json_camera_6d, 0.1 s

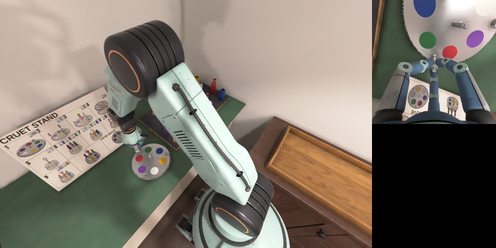R -246 118 737, -1 64 77, -61 60 -51, 7, tips 0 -12 145, 10 6 146, -10 5 146. Base. Camera 1504, 0 -62 -78
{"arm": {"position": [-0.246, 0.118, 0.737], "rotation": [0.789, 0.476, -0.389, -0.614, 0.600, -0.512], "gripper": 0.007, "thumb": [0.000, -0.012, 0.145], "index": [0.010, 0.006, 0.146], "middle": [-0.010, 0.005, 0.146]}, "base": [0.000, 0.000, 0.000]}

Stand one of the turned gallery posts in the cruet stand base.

{"arm": {"position": [-0.246, 0.120, 0.740], "rotation": [0.789, 0.477, -0.388, -0.615, 0.600, -0.512], "gripper": 0.000, "thumb": [0.000, 0.001, 0.139], "index": [-0.008, -0.005, 0.135], "middle": [0.009, -0.003, 0.135]}, "base": [0.000, 0.000, 0.000]}
